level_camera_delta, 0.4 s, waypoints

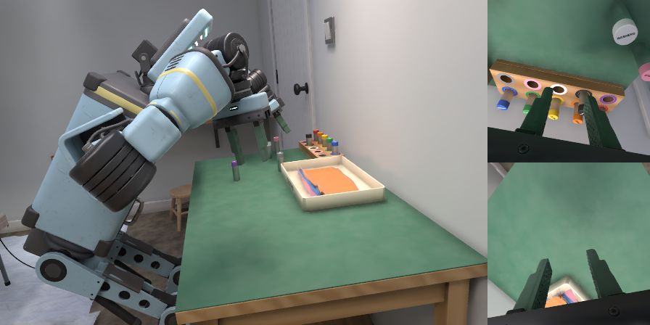R -4 192 704, 15 99 -6, -91 16 38, 45. L 129 260 1309, 48 88 4, -8 0 100, 40. Base. Camera 1178, -3 27 96, 99 11 0

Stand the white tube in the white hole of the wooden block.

R500500500500500500500 L414513534500498501500 B500500500
